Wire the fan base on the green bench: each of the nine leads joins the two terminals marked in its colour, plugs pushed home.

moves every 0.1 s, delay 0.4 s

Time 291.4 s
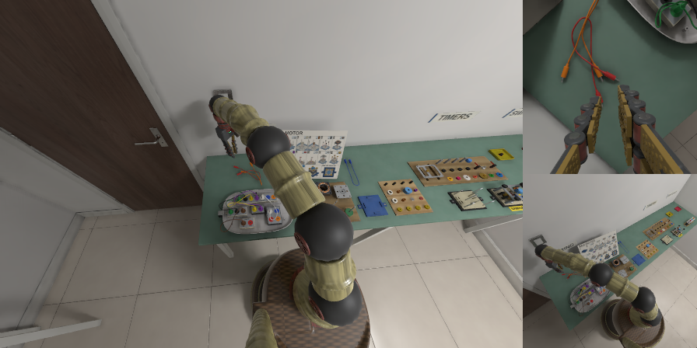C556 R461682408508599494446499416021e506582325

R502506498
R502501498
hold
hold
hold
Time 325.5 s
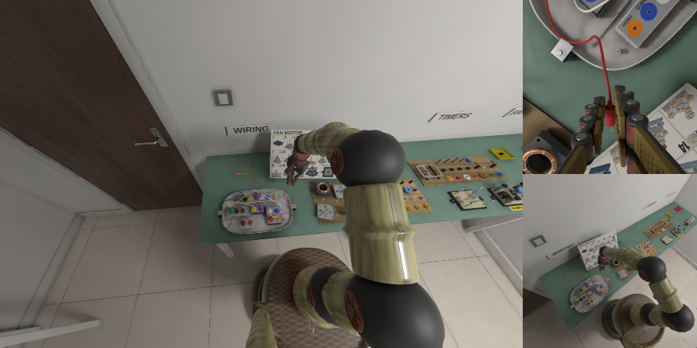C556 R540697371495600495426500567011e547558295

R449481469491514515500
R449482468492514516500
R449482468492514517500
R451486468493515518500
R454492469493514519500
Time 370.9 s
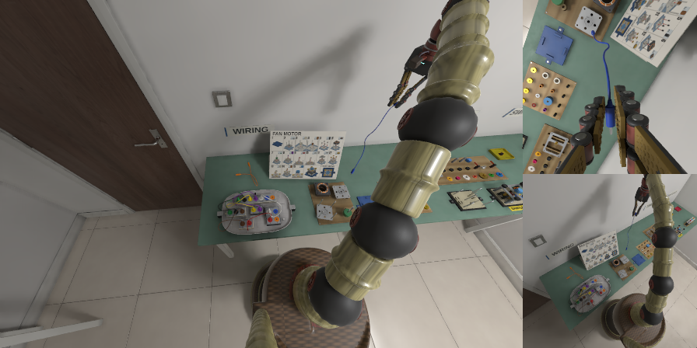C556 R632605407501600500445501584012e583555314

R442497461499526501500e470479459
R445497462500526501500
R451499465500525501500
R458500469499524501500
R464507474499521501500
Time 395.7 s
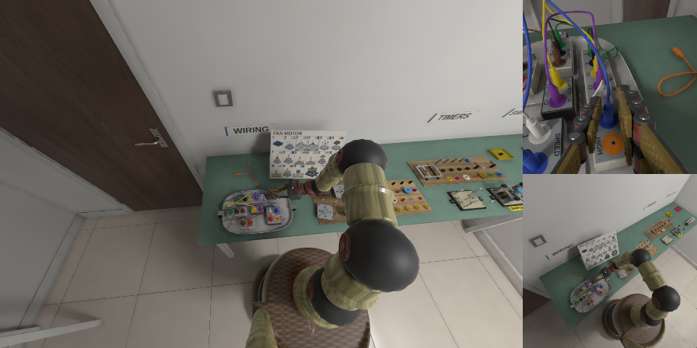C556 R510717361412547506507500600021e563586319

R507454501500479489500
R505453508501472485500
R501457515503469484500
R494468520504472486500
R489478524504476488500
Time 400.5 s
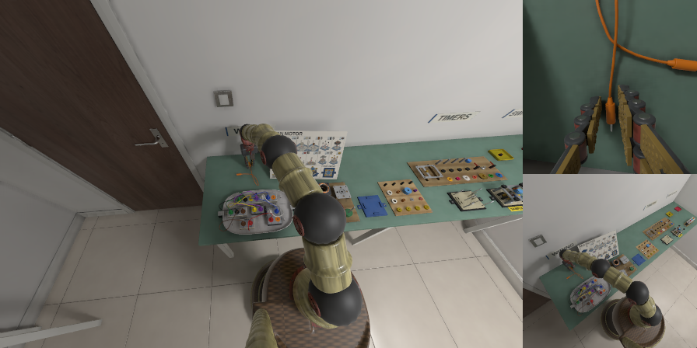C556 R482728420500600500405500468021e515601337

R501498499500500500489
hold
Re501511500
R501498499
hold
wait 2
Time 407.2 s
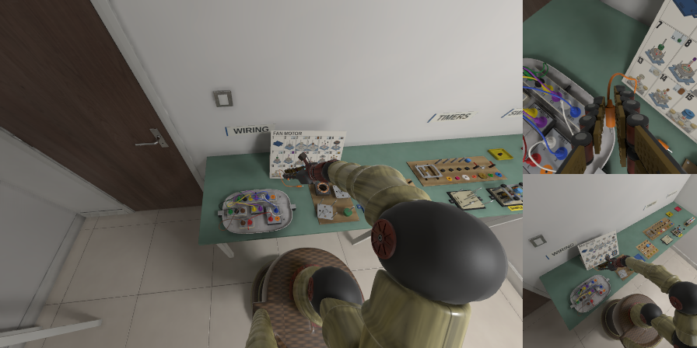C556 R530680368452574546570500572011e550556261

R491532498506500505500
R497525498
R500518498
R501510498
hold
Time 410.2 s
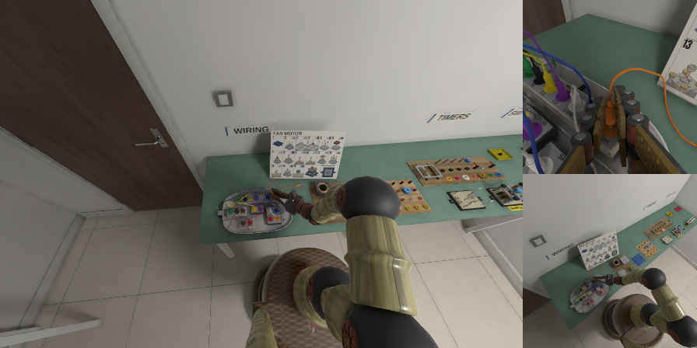C556 R517715361437547561570500572012e556582289

R501501498500500499494
R501501498500500499494
R501500498499500500494
R501500498499500500500
hold
hold
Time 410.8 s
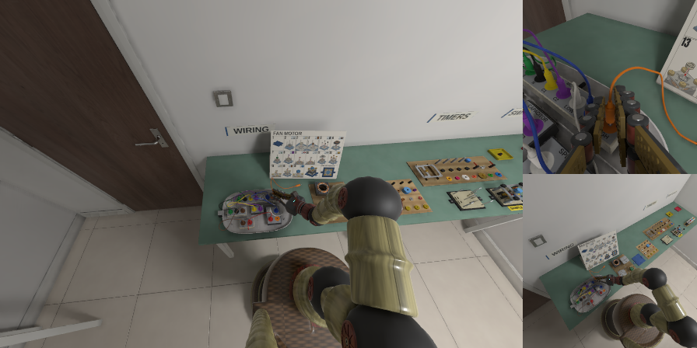C556 R518715361437547561569500572011e556582289

hold
hold
hold
hold
hold
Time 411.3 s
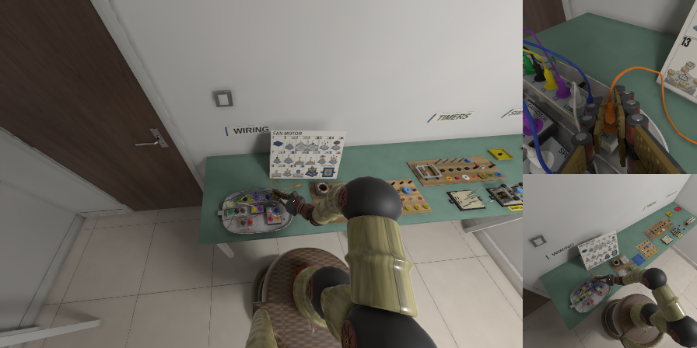C556 R518715361437547561569500572011e556582289

hold
R501501498e501502505
R501505499e502504510
R501509499e502506513
R500510500e502507514
R500512500e501507513
Re500506509
hold
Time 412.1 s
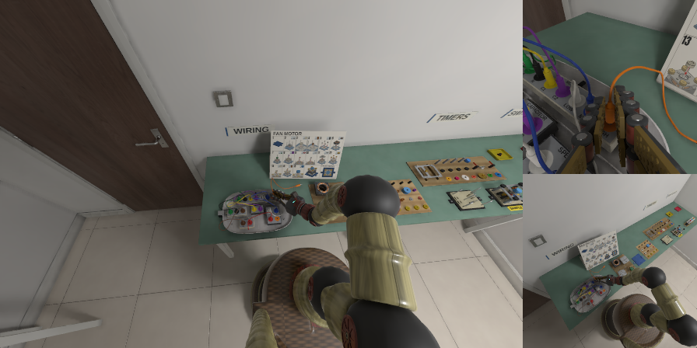C556 R518716361436547561569500572011e557583291

hold
hold
hold
hold
R500507500
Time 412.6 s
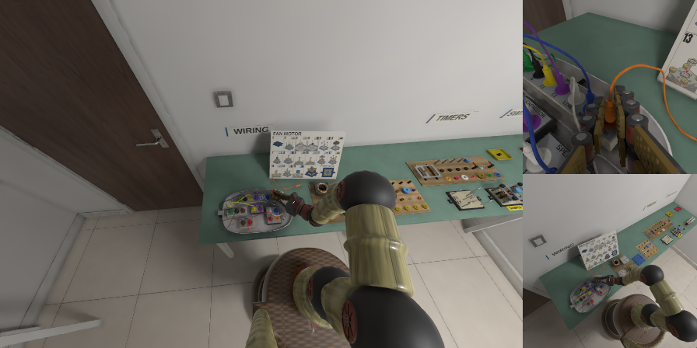C556 R518718362436546562569500572011e557585296

R500509500
hold
hold
R500505500
R500502500
R500500500
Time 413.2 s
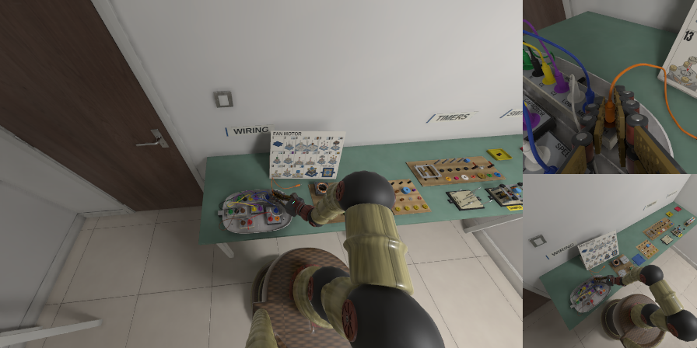C556 R518719362436546561569500572011e557586296

R500498500
hold
hold
R501498500500500500510
R501499500
hold
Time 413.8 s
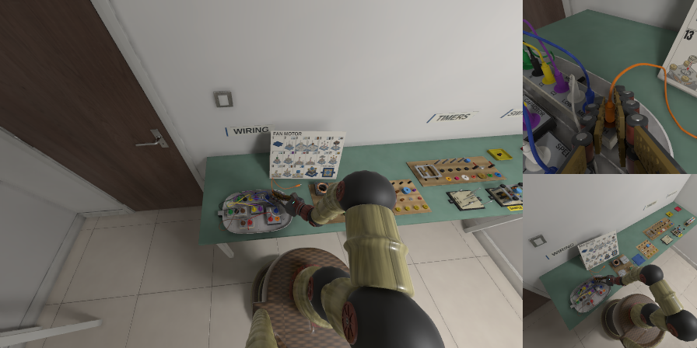C556 R518719361437547561569500572011e557584294

hold
hold
R500499500
hold
R501498498
R504493495
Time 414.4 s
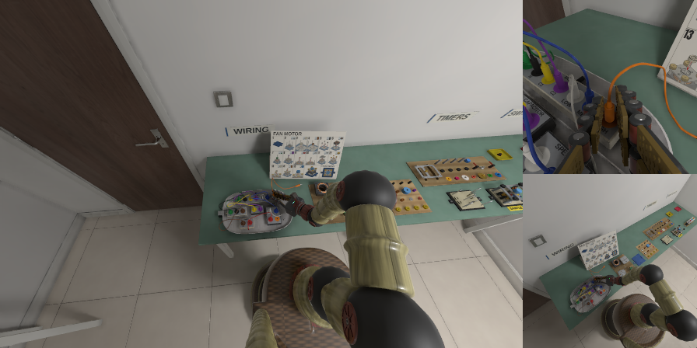C556 R518719361437548561569500572019e557584294

R508485492
R513478488
R516474485
R518474486499498499500
R518475491497495497500
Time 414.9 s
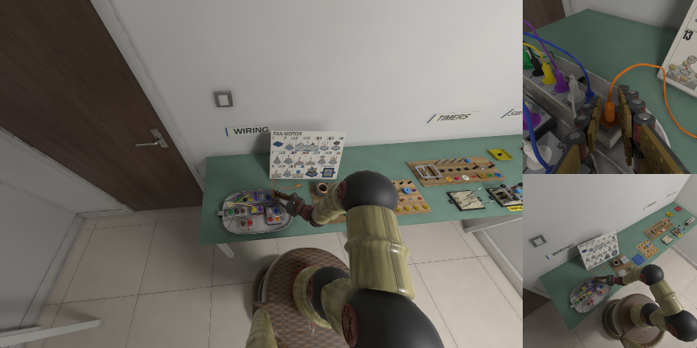C556 R519718360437548561569500572021e558584293

R519479503493487492500
R521483515490480487500
R524484523488475482500
R527483525488472479500
R527482525490471476500
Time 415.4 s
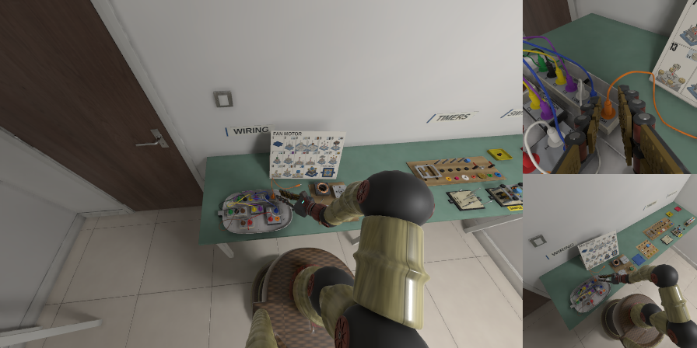C556 R527705355436551557566500575021e561572286

R527482524493471475500
R526482523496472474500
R526483523498472474500
R525483522500472474500
R525484522502472475500
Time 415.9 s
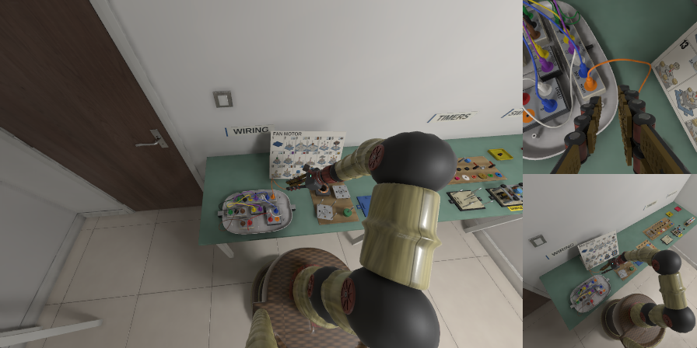C556 R539697366442580515525500597021e562558294

R523485520504475478500
R520487516505478481500
R515491511505483486500
R510497508504488490500
R506505504503494494500
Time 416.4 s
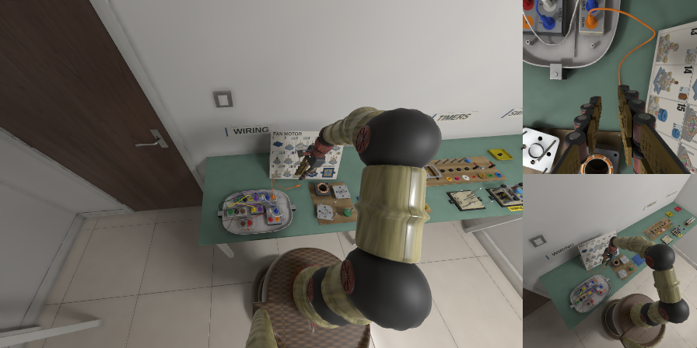C556 R553690377480598495475500597021e556552301

R502509501
R501507499
hold
hold
hold
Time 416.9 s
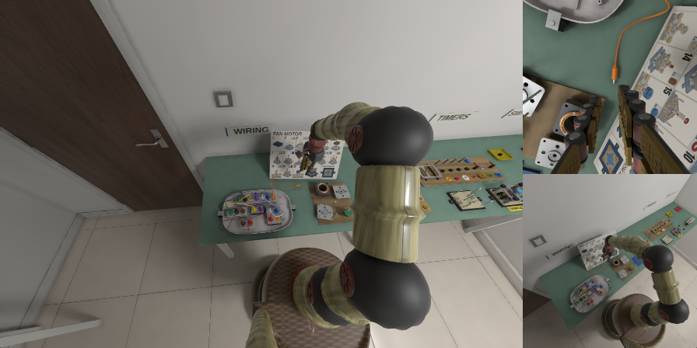C556 R559688383500600500454500589021e553551302

R499504499
R497513499500501500500
R495527500500503500500
R493538501500505500500
R492547500500506500500
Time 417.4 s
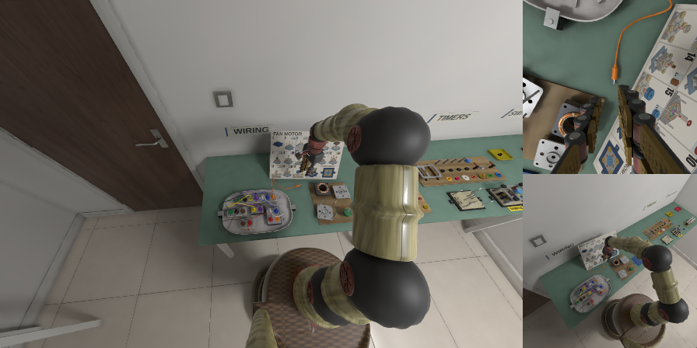C556 R559690383500600500454500589021e553552302

R491549501500506500500
R492546500501505500500
R493541500501504500500
R497533499501503500500
R499526499
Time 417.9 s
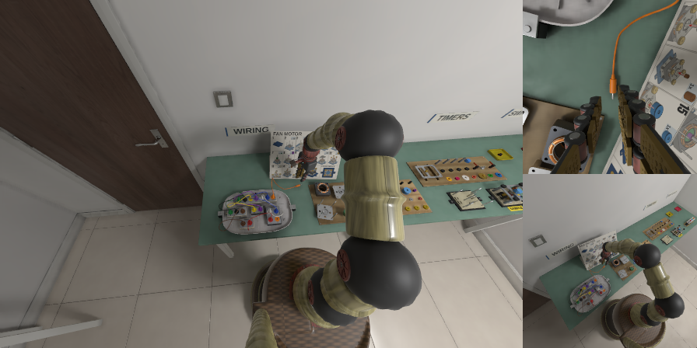C556 R555708383500600499461501592021e552560311

R500517500
R500511499
R501505499
hold
hold
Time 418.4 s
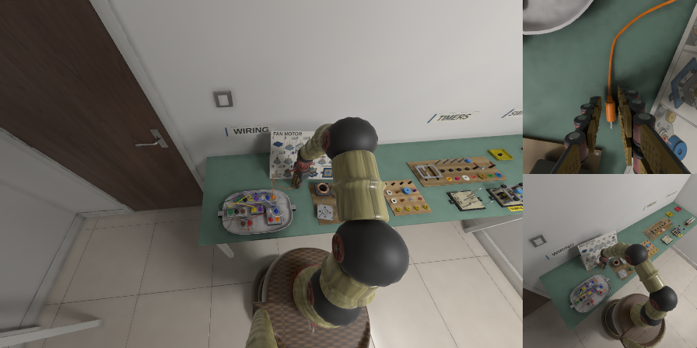C556 R553727383500600499466501594021e551572321

R500499499500500500490
hold
hold
hold
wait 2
R501498499501500500497
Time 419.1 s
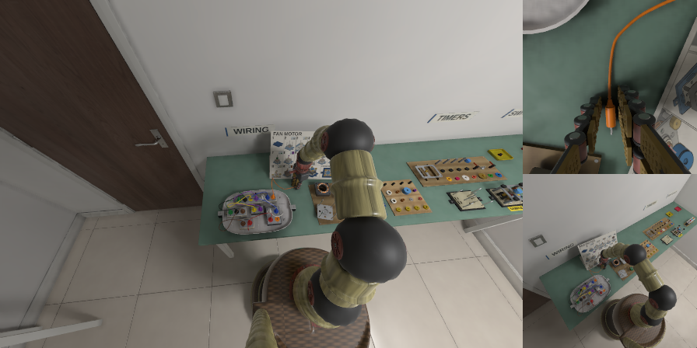C556 R553730383500600500466501594021e551574323

hold
hold
hold
hold
hold
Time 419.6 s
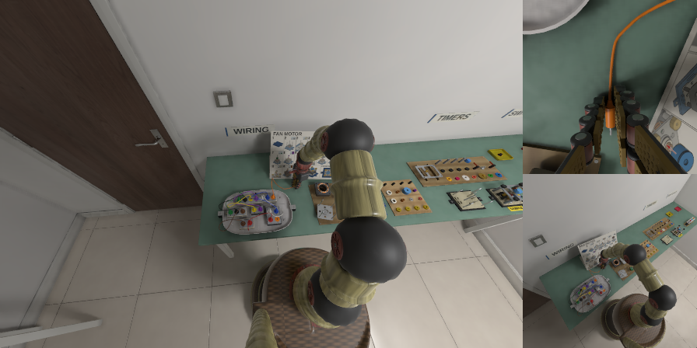C556 R553730383500600500466500594011e551574322

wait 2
R500495499
R500490499
R501483499
R501477499
R501476500
R500481500
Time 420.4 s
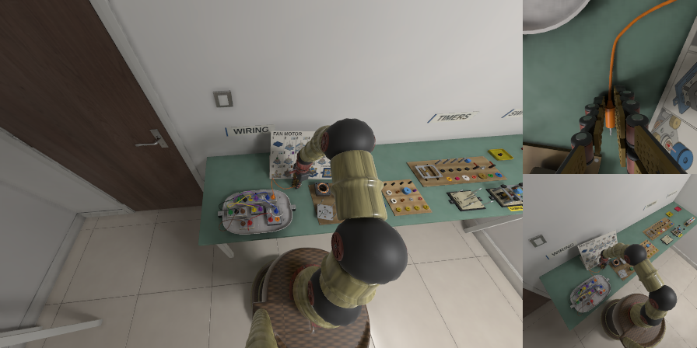C556 R553729383500600500466500594011e551573322

R500489499
hold
hold
hold
R501498499
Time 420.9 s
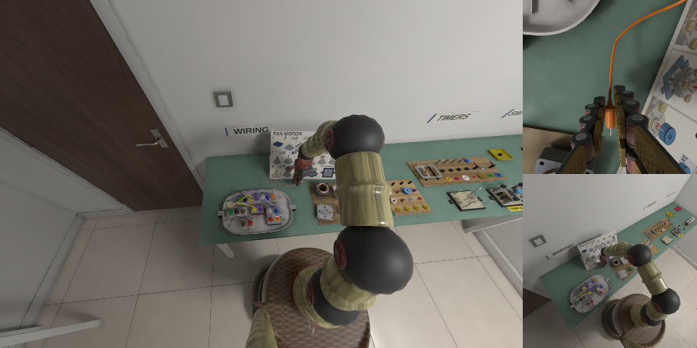C556 R553719383500600501466499594011e551567318

R500495498499501501500
R499489496
R496478492500503502500
R492464487500506504500
R489452481499508505500
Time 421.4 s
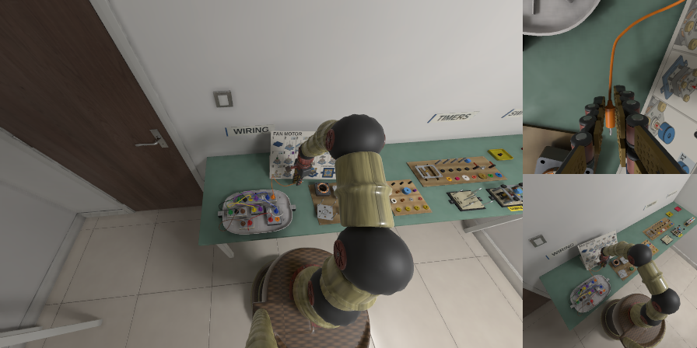C556 R553719383500600500466500594011e551567317

R486447477498509507500
R483448472497510509500
R479453466497511512500
R475461459497511515500
R472469453497510518500
